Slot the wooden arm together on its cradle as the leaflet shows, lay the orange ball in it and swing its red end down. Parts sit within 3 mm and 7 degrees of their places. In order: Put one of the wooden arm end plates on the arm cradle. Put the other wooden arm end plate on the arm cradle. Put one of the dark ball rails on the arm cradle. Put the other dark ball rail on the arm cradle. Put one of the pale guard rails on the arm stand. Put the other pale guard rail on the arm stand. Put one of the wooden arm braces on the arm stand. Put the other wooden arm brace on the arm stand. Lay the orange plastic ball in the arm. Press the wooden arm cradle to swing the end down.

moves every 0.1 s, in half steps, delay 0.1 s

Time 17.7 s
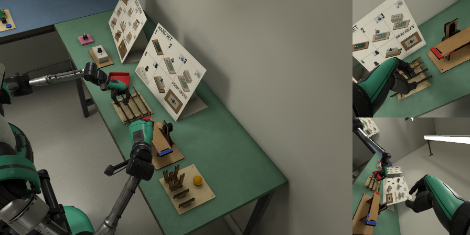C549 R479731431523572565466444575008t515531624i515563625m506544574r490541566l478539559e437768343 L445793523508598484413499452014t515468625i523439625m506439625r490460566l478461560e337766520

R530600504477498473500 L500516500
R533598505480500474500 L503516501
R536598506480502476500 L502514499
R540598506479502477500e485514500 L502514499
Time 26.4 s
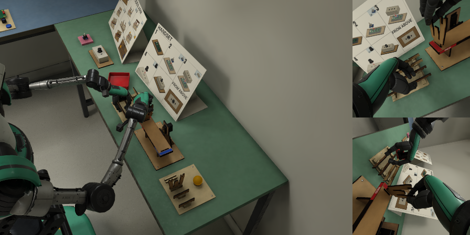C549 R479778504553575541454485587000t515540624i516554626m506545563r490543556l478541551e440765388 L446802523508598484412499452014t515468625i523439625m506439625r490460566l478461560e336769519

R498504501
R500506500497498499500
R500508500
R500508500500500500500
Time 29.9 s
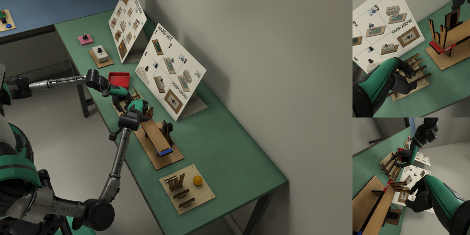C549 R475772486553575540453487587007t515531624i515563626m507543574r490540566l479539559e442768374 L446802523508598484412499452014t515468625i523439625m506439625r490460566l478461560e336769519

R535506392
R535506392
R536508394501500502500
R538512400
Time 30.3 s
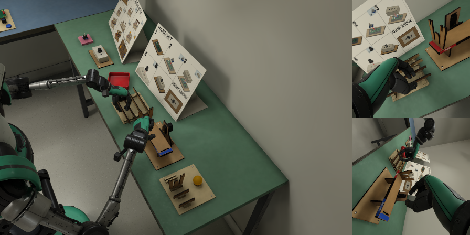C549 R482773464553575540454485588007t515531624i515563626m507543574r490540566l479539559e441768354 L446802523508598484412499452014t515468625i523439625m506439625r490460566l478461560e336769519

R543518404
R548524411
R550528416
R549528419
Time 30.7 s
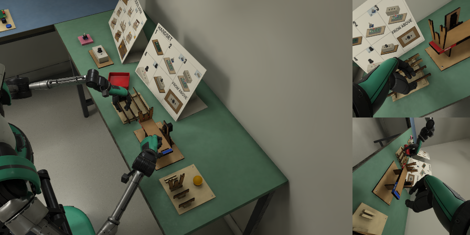C549 R491778445552575541454484588007t515531624i515563626m507543574r490540566l479539559e437765338 L446802523508598484412499452014t515468625i523439625m506439625r490460566l478461560e336769519

R547528420e480494465
R546528422
R539524435
R527516453
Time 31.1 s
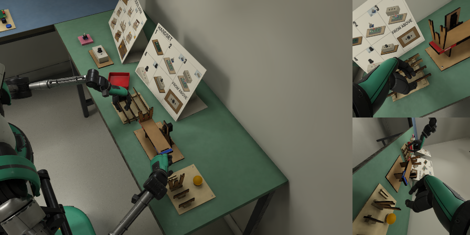C549 R501783428552575541454484588007t515531624i515563626m507543574r490540566l479539559e433763330 L446802523508598484412500452014t515468625i523439625m506439625r490460566l478461560e336768519

R516508473
hold
hold
hold
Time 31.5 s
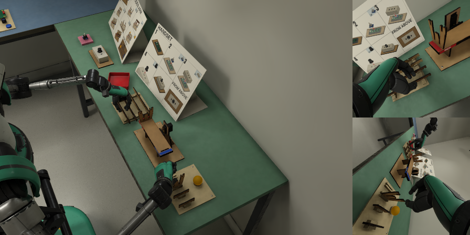C549 R504785424552575541454484588007t515531624i515563626m507543574r490540566l479539559e432763328 L446802523508598484412499452014t515468625i523439625m506439625r490460566l478461560e336769518

hold
R500500500
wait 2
R503506503
R508514508
R517526514
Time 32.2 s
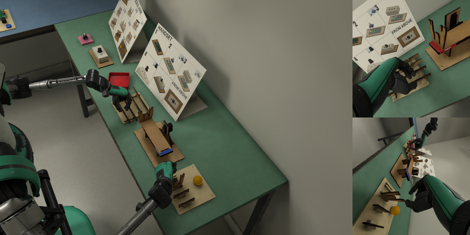C549 R504785424552575540454485588007t515531624i515563626m507543574r490540566l479539559e432763328 L446802523508598484412500452014t515468625i523439625m506439625r490460566l478461560e336768518

R524536520
R528544523
R527542521
R523534516
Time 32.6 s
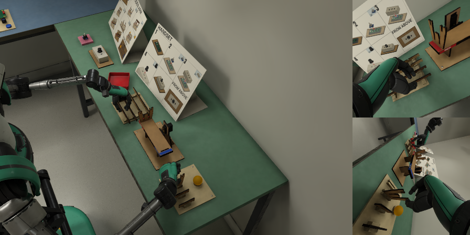C549 R509792428552575540454484588007t515531624i515563626m507543574r490540566l479539559e434766335 L446802523508598484412500452014t515468625i523439625m506439625r490460566l478461560e336768518

R516524512
R510514509
R506508504
hold
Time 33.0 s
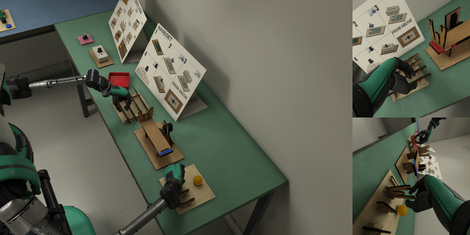C549 R513798431552575540454484588007t515531624i515563626m507543574r490540566l479539559e436768340 L446802523508598484412499452014t515468625i523439625m506439625r490460566l478461560e336768518

hold
hold
Rt500505500i501493500
hold
Rt500505500i501493500
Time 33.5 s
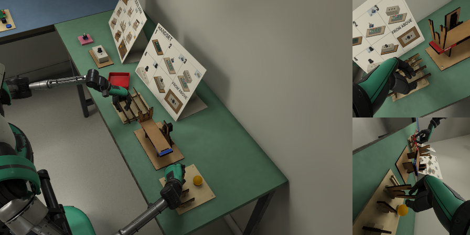C549 R513799431552575540454485588004t515533625i516560626m507543574r490540566l479539559e436768340 L446802523508598484412499452014t515468625i523439625m506439625r490460566l478461560e336768518

Rt500505500i501493499
Rt500505500i501494499
Rt500505500
Rt500503499i500497499
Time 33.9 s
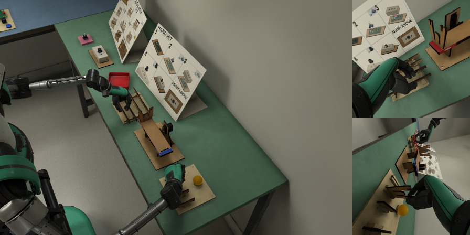C549 R513799431552575540454485588000t515538625i517554626m507543574r490540566l479539559e436768340 L446802523508598484412499452014t515468625i523439625m506439625r490460566l478461560e336768518

Rt501507497i501493497m500500498r500500499l500500499
Rt501510495i502488495m500500497r500500497l500500497
Rt501511496m500500497l501500497
Rm500500497r500500497
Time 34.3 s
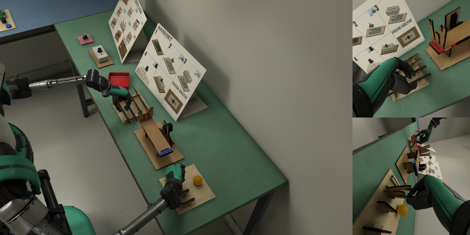C549 R513799431552575540454485588000t515539624i517553625m507543572r490540564l478539557e436768340 L446802523508598484412499452014t515468625i523439625m506439625r490460566l478461560e336768518

R500498500m500500497r500500497l501501498
R500494500m500500497l500500498
R498482501m500500497r500500497l500500498
R499464503m500500497r500500497l500500498
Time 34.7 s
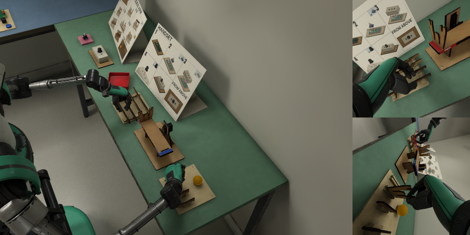C549 R513798431552575540454485588000t515539624i517553625m507543569r490540561l479540555e436768340 L446802523508598484412499452014t515468625i523439625m506439625r490460566l478461560e336768518

R499444507
R495428513m500500497r500501498l500501498
R488424527499500503500
R483426545
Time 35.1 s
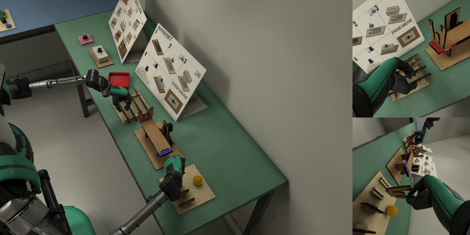C549 R512786433552575540454485588000t515539624i517553625m507544565r490541558l479540552e438765340 L446802523508598484412499452014t515468625i523439625m506439625r490460566l478461560e336768518

R476440563t502511496m500501498r499501499l500501499
R468460576
R463478584
R463490589r500501499
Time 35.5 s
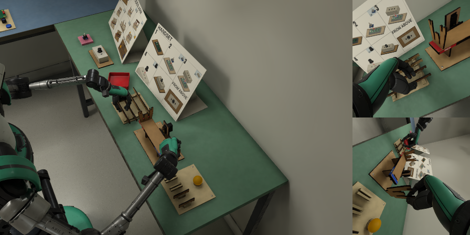C549 R507775446551576540455485588000t515539624i517553625m507544563r490542557l478542551e442763345 L446802523508598484412499452014t515468625i523439625m506439625r490460566l478461560e336768518

R469498582
R476502568
R485504546
R494506525
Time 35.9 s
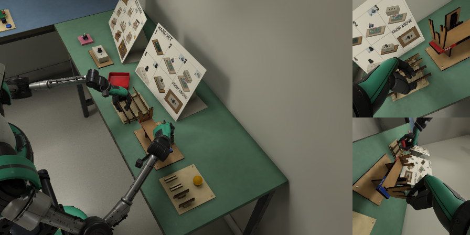C549 R501775462551576540455485588000t515539624i517553625m507545563r490542556l478542551e444764356 L446802523508598484412499452014t515468625i523439625m506439625r490460566l478461560e336768518

R498504510502500499500
hold
hold
hold
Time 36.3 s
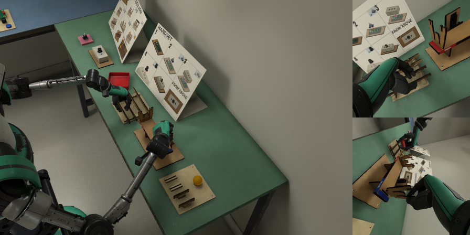C549 R500776464552576540455484588000t515539624i517553625m507545563r490542556l478542551e444765358 L446802523508598484412499452014t515468625i523439625m506439625r490460566l478461560e336768518

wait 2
R500502500500502500500
R500504500
R499506503498502501500
R499506503498502501500
hold
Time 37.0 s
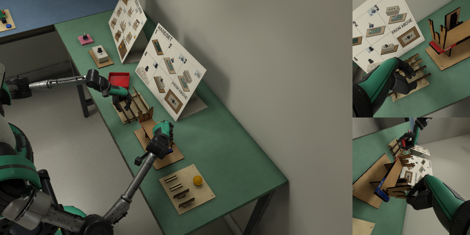C549 R500777464552576539456485588000t515539624i517553625m507545563r490542556l478542551e444765358 L446802523508598484412499452014t515468625i523439625m506439625r490460566l478461560e336768518

hold
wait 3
R500500500
R500502500
R500504500
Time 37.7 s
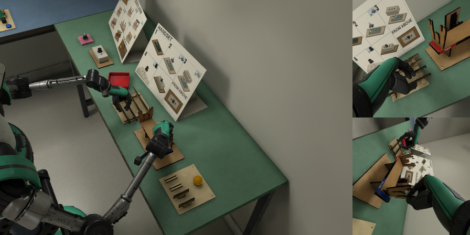C549 R500777464552576539456485589000t515539624i517553625m507545563r490542556l478542551e444765358 L446802523508598484412499452014t515468625i523439625m506439625r490460566l478461560e336768518

R500506500
R498506501
R498506501
R500506500
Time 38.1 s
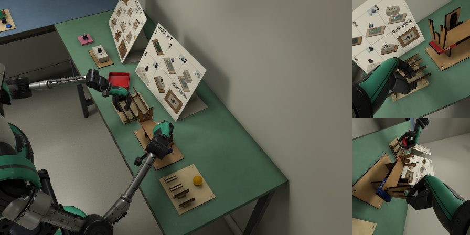C549 R500778464552576539456485589000t515539624i517553625m507545563r490542556l478542551e444765358 L446802523508598484412499452014t515468625i523439625m506439625r490460566l478461560e336768518

R499508498
R499510498
R500512500
R500510500
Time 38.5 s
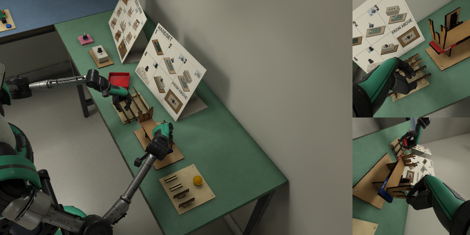C549 R500780464552576539456485589000t515539624i517553625m507545563r490542556l478542551e443766358 L446802523508598484412499452014t515468625i523439625m506439625r490460566l478461560e336768518

R500506500
hold
hold
hold
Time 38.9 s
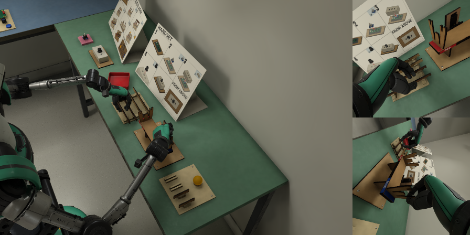C549 R500782464552576539456485589000t515539624i517553625m507545563r490542556l478542551e443766358 L446802523508598484412499452014t515468625i523439625m506439625r490460566l478461560e336768518

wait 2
Rt501505498i500495498
Rt501500500i500499500
Rt500499500i500501500
Rt500499500i500502500
Rt500498500i500502500
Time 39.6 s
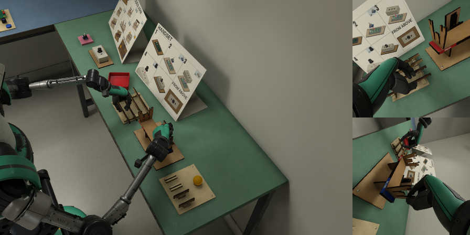C549 R500782464552576539456485589000t515537624i517554626m507545563r490542556l478542551e443766358 L446802523508598484412499452014t515468625i523439625m506439625r490460566l478461560e336768518

Rt500498500i500503500
Rt500494500i499507500m500500503r500500503l500499501
Rt500495500i499507500m500499504r500499504l501498505
Rm500499508r500497505l500499504
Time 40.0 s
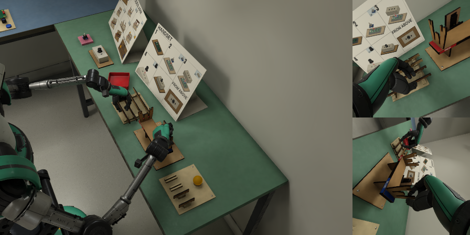C549 R500782464552576539456485589001t515535624i517557625m507544563r490542557l478541551e443766358 L446802523508598484412499452014t515468625i523439625m506439625r490460566l478461560e336768518

Ri499503500r500499505l500499503
R497496497r500499504l500500502
R490488493m500500502r500501503
R484476488m499500502r500500502l501500502
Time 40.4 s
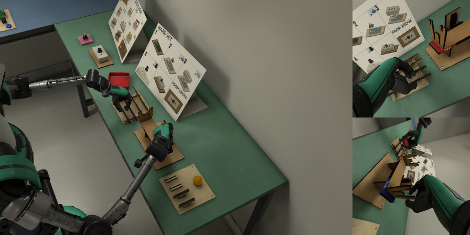C549 R500781464552576539456485589007t515531624i516563625m507543571r490540563l478540556e443766358 L446802523508598484412499452014t515468625i523439625m506439625r490460566l478461560e336768518

R474462481r500500502
R474460466501500497500m500500502l500500502
R476466447502500495500
R486482425504498494500
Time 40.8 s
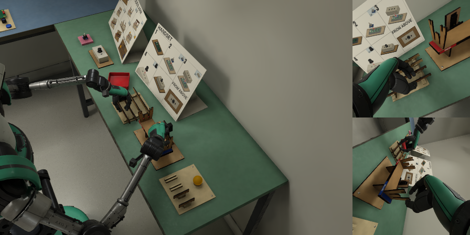C549 R496775460553576539456485589008t515531624i515563625m506543573r490540565l479540558e442765352 L446802523508598484412499452014t515468625i523439625m506439625r490460566l478461560e336768518

R497496405507498490500l501499501
R506508395508498488500
R509516393506496489500
R513530402504496489500 L500502500
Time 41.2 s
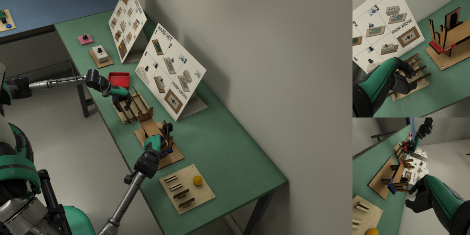C549 R495773442557570542454484588008t515531624i515563625m507543574r490540566l479539559e436764334 L446802523508598484412499452014t515468625i523439625m506439625r490460566l478461560e336768518

R521548419504498494500 L501508502
R527566433503500497500 L501518502502498499500
R532576444e474510485 L502528504
R533580450 L503532503503500501500
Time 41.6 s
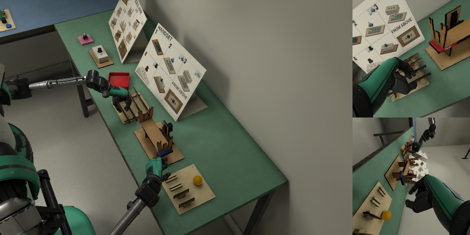C549 R498782425560566546452484586008t515531624i515563625m507543574r490540566l479539560e427762322 L446803523509598484413500451014t515468625i523439625m506439625r490460566l478461560e335769518

R532578453 L501530502
R524566461 L500522500
R516548471 L500514500
R510526483 L500506500
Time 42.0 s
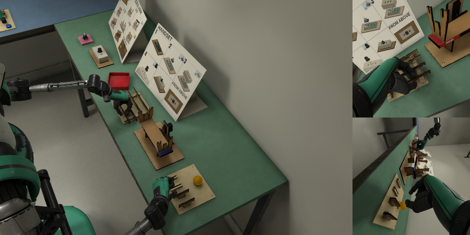C549 R505798415560565546452484586008t515531624i515563625m507543574r490540566l479539560e423766323 L446810524508599485413500451014t515468625i523439625m506439625r490460566l478461560e335770517

R506510493 L500502500
R502502499
hold
hold
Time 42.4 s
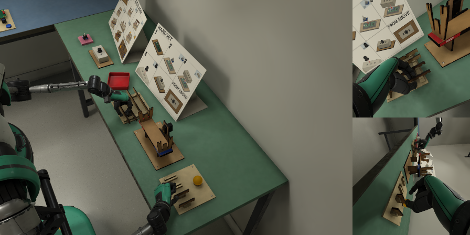C549 R506801413560566545452484586008t515531624i515563625m507543574r490540566l479539560e423768324 L446810524508599485413500451014t515468625i523439625m506439625r490460566l478461560e335771517

Lt500495500i500504501m500505500
hold
Lt500495500i500505500m500506500
Lt500495500i500507500m500506500
Lt500495500i500507500m500501500
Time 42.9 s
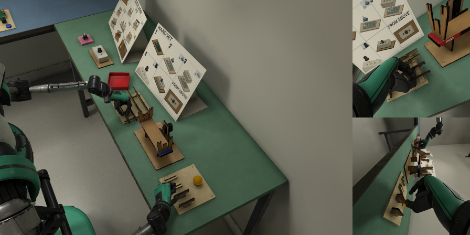C549 R506801413560566545452484586008t515531624i515563625m507543574r490540566l479539560e423768324 L446810524508599485413500451004t515463625i523443626m506444626r490460566l478461560e335771517

Lt500495500m500500499
Lt500496498i499504498m500504498l501500499
Lt501491496i498506497m500507497r500499498l501499498
Lt501486494i498509496m500509496r500500497l501500497
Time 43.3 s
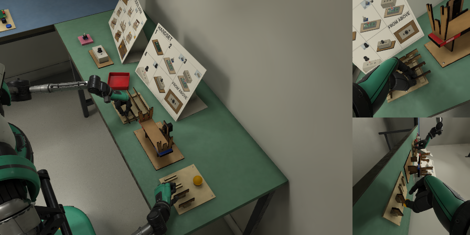C549 R506801413560566545452484586008t515531624i515563625m507543574r490540566l479539560e423768324 L446810524508599485413500451001t515461625i524445627m506445626r490460566l479461560e335771517

Lr500500497l501500497
Lr500500497l501500497
L497496499r500500497
L497492499r500500497l500500498
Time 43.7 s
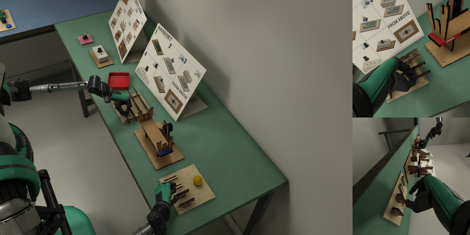C549 R506801413560566545452484586008t515531624i515563625m507543574r490540566l479539560e423768324 L446811524508599486413500451000t516460624i525446626m507445625r490460562l479461556e335771517

L499478498t501487495i497509496r500500497l500500498
L498458496
L498434496r500499497l500499498
L501414497
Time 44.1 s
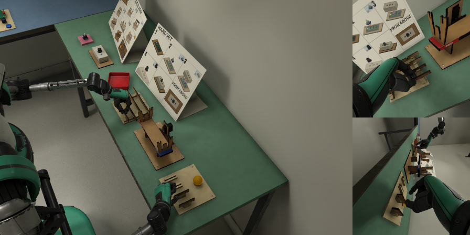C549 R506801413560566545452484586008t515531624i515563625m507543574r490540566l479539560e423768324 L446805523508599485413500451000t515460624i524447626m507446625r491460559l479461554e336770517

L505402496
L506398493t502486495m499507497r499499499l500499499
L515402485500500500500
L530410474
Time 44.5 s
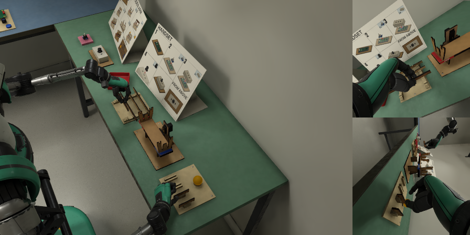C549 R506801413560566545452484586008t515531624i515563625m507543574r490540566l479539560e423768323 L447785522509599485413500451000t515460624i524446626m507446625r490459557l479459552e340765520

L545426458r500499499l500499499
L555448447
L562470437
L565486429
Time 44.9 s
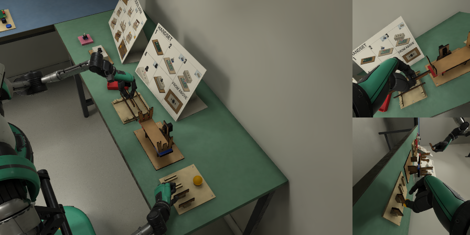C549 R506801413560566545452484586008t515531624i515563625m507543574r490540566l479539560e423768323 L457771513508599486413500451000t515460624i524446626m507446625r490458556l478458551e353762520

L565496425
L564500423499500498500e565490464
L564500423
L565500425
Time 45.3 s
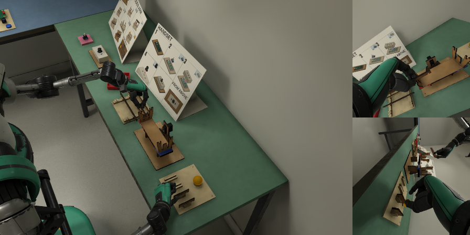C549 R506801413560566545452484586008t515531624i515563625m507543574r490540566l479539560e423768323 L471770498508599485413500451000t515460624i524446626m507446625r490458556l478458551e368760512

L564500423
L564500423
L560502429
L554504439
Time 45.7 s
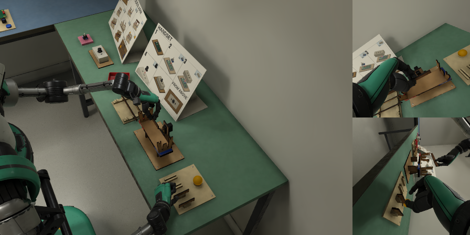C549 R506801413560566545452484586008t515531624i515563625m507543574r490540566l479539560e423768323 L484770482509599486413500451000t515460624i524446626m507446625r490458556l478458551e381757502

L537506455
L520504476
L508504492498500501500
hold
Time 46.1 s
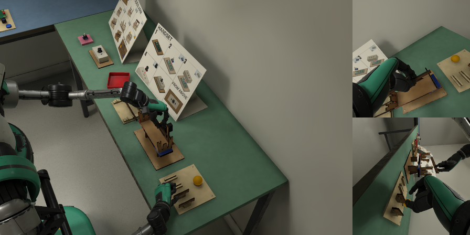C549 R506801413560566545452484586008t515531624i515563625m507543574r490540566l479539560e423768323 L491771474509599486413501451000t515460624i524446626m507446625r490458556l478458551e389754494

hold
Lt503486495i499507497r500499499
hold
hold
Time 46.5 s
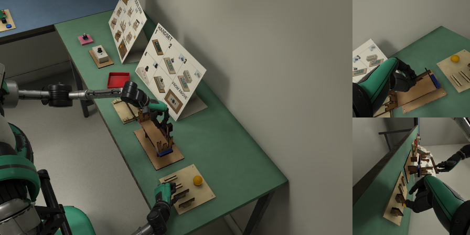C549 R506801413560566545452484586008t515531624i515563625m507543574r490540566l479539560e423768324 L491772474508599485413500451000t516460624i524446625m507446625r490457556l478458551e389754494

L499504498504498498500
L501508497506496499500
L503520497509496500500
L505528498510496502500
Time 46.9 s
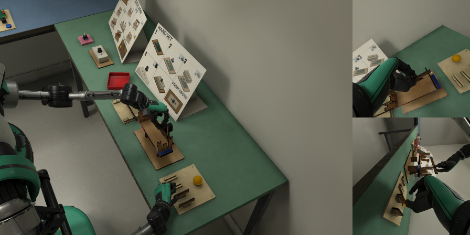C549 R506801413560566545452484586008t515531624i515563625m507543574r490540566l479539560e423768324 L492773474509599488414502450000t516460624i525446625m507446625r490457555l478458551e389754494

L504534500507498501500
L505532502
L503524503502500499500
L501514502
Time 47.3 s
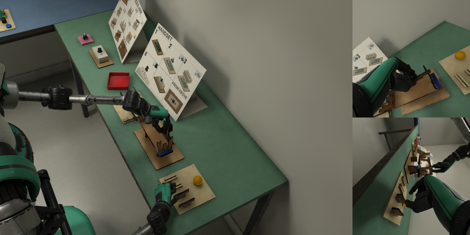C549 R506801413560566545452484586008t515531624i515563625m507543574r490540566l479539560e423768324 L493780474508599492414503449000t516460624i525446625m507446625r490457555l478458551e389755492

hold
hold
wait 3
L500500500
L500502500501500502500
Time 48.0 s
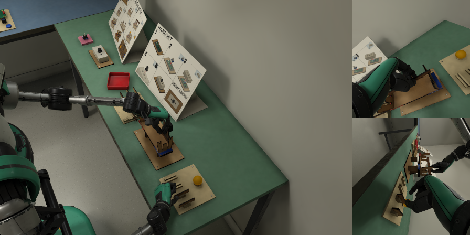C549 R506801413560566545452484586008t515531624i515563625m507543574r490540566l479539560e423768324 L493781474508599493414504449000t516460624i525446625m507446625r490457555l478458551e389756492

L501504502501502502500
L501506502501504502500
L501510502
L500516500
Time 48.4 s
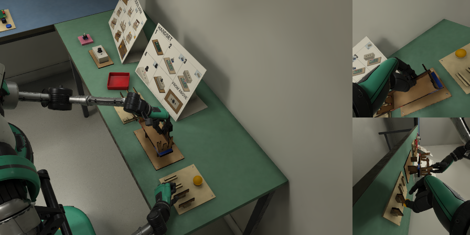C549 R506801413560566545452484586008t515531624i515563625m507543574r490540566l479539560e423768324 L493782475507600493413503450000t516460624i525446625m507446625r490457555l478458551e389756492

L500520500
L500522500
L500524500
L500526500e497504503
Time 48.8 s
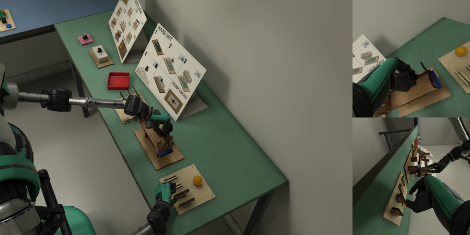C549 R506801413560566545452484586008t515531624i515563625m507543574r490540566l479539560e423768324 L493786475507600493413503451000t516460624i525446625m507446625r490457555l478458551e388757491

L500522500
L501516502
L498512501
hold
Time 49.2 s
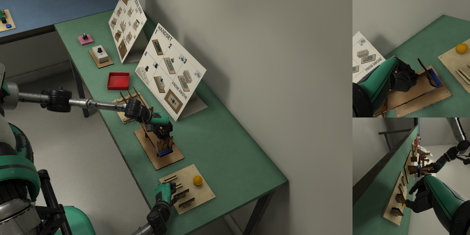C549 R506801413560566545452484586008t515531624i515563625m507543574r490540566l479539560e423768323 L493791475507600493413503450000t516460624i525446625m507446625r490457555l478458551e387758492

L500502500
hold
hold
hold
hold
